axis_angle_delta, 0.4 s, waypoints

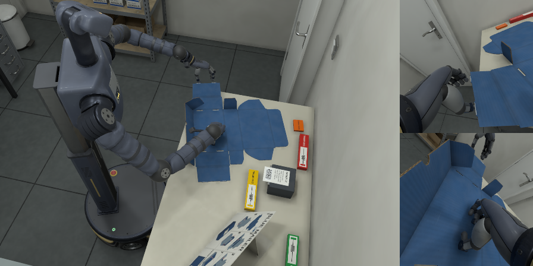R 536 -9 -1, 8 0 -100, 29 96 2, 29, tips 15 17 107, 16 77 108, 6 44 74, -10 40 66, -21 39 60. L 546 342 58, 16 -24 -96, -99 -9 -14, 54, tips 12 -13 124, 21 -82 125, 4 -82 125, -12 -83 122, -28 -85 109. Base. Camera 303 -999 1437, 9 58 -81, 99 -15 1

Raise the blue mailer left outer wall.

right position: 0.0 -0.1 -1.7; rotation: 0.64 0.68 0.36 1.0; gripper: 3.1; thumb: -0.1 -0.2 0.3; index: -0.1 0.2 0.1; middle: 0.0 0.0 0.0; ring: 0.0 0.0 0.0; little: 0.0 0.0 0.0
left position: 0.2 -1.3 1.4; rotation: -0.93 -0.35 0.10 16.4; gripper: 5.7; thumb: 0.9 0.3 0.0; index: 0.0 0.0 0.0; middle: 0.0 0.1 0.0; ring: 0.0 0.0 0.0; little: 0.0 -0.1 0.0
